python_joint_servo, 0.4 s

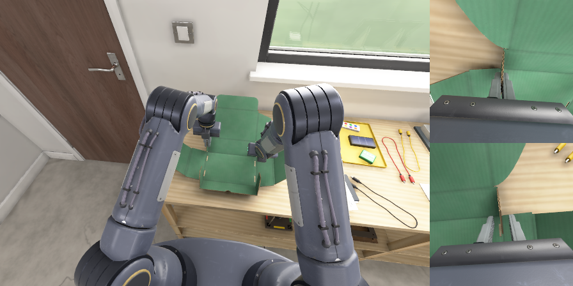R joints -32 58 -33 104 -24 -1 39, 558 -130 55, 47 -1 -88, -3 -100 0, 28. L joints -22 68 -26 65 6 57 6, 585 98 59, -7 0 -100, -3 -100 0, 2. Torso joints 559. Base. Head 6 52. Camera 49 8 766, 61 7 -79, 11 -99 0
right.servo_j([-0.557, 1.018, -0.569, 1.816, -0.417, -0.017, 0.686])
right.gripper.move(0.028)
left.servo_j([-0.391, 1.185, -0.452, 1.140, 0.105, 0.994, 0.100])
left.gripper.move(0.002)
torso.move(0.559)
base.move(0.000, 0.000, 0.000)
head.move(0.106, 0.910)

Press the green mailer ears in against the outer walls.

right.servo_j([-0.872, 1.041, -0.778, 2.221, -0.248, -0.347, 0.720])
left.servo_j([-0.456, 1.094, -0.472, 1.384, 0.093, 0.687, 0.108])
left.gripper.move(0.000)
head.move(0.104, 0.910)
